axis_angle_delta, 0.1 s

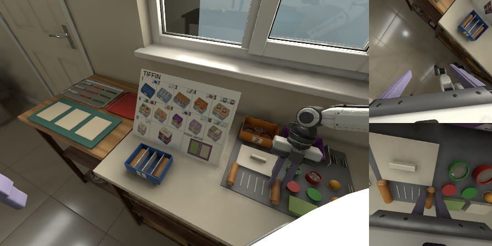R 259 -442 25, -24 29 -93, -77 -64 0, 26. L 362 251 295, 0 0 -100, 0 -100 0, 128. Base. Head -24 44. Camera 145 -33 585, 66 -29 -70, -41 -91 0

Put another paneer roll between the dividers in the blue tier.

right position: 0.1 0.2 0.8; gripper: 2.5
left position: 0.0 0.0 0.0
base: 0.0 0.0 0.0
head: 0.1 0.0
